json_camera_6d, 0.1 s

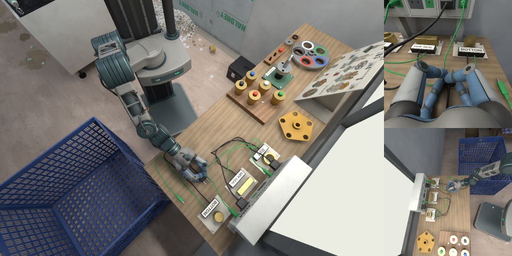R 44 209 775, 69 70 20, -69 55 46, 31, tips 0 -14 149, 2 0 144, 0 36 157, -28 0 155. Base. Camera 834, -2 -39 -92
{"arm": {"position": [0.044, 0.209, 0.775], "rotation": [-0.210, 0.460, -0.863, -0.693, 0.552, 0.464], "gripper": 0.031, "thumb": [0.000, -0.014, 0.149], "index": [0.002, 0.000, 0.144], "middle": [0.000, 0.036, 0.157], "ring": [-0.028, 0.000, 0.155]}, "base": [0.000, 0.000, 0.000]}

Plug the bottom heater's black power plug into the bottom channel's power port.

{"arm": {"position": [0.036, 0.203, 0.775], "rotation": [-0.211, 0.461, -0.862, -0.692, 0.552, 0.465], "gripper": 0.041, "thumb": [0.000, -0.031, 0.158], "index": [0.031, 0.000, 0.157], "middle": [0.000, 0.031, 0.158], "ring": [-0.032, 0.000, 0.158]}, "base": [0.000, 0.000, -0.001]}
